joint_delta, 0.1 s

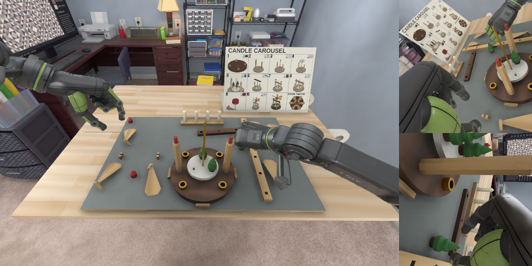R joints 57 54 -60 121 -134 55 158, 520 -155 85, 66 -19 -73, 27 96 0, 18, tips 15 23 125, 16 70 126, 6 44 74, -10 40 66, -21 39 59. L joints 78 65 -51 103 114 -76 -12, 442 220 240, -5 -25 -97, -56 81 -18, 19, tips 15 -23 124, 15 -70 126, 6 -44 74, -10 -40 66, -21 -39 59. Torso joints 423. Base. Head 0 42. Camera 107 1 499, 74 0 -67, 0 -100 0

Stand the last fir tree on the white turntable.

R495489493504471505499499t500500500i500500500m500500500r500500500l500501500 L462534510459553544470499t500500500i500499500m500500500r500500500l499500500 B500500500
